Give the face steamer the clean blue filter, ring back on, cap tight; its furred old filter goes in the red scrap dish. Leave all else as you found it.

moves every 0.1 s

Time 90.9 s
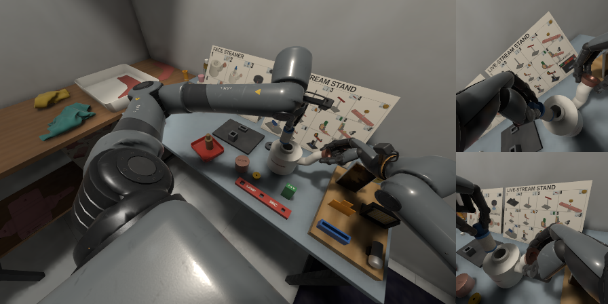C549 R580597331441573534549500587026t517523623i525565624m506566624r486561621e615578205 L553584350499600500437499422010t517469624i524442624m506443625r486457557e449559344 E542550

L516512493500503499500
L506507497
hold
L500500499
hold
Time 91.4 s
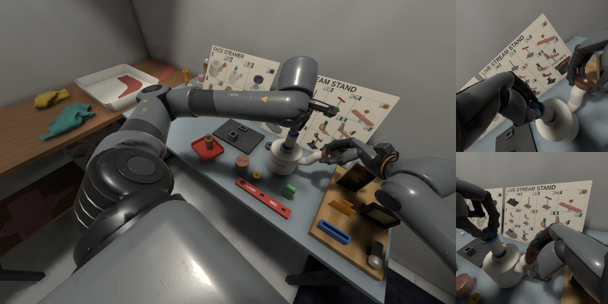C549 R581597331441573534549500587026t517523623i525565624m506566624r486561621e615578205 L556587349500600500436500423010t517469624i524442624m506443625r486457557e453561344 E542550

L500500500
L499502501
L499504501
L499506500
L499506500
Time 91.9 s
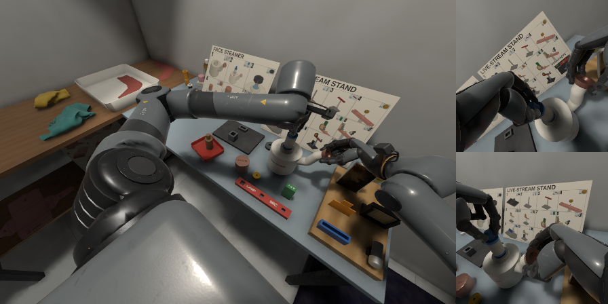C549 R581597331441573534549500587026t517523623i525565624m506566624r486561621e615578205 L556589349500600500436500423010t517469624i524442624m506443625r486457557e452562344 E542550

L500506500
L500506499
hold
hold
L500506500
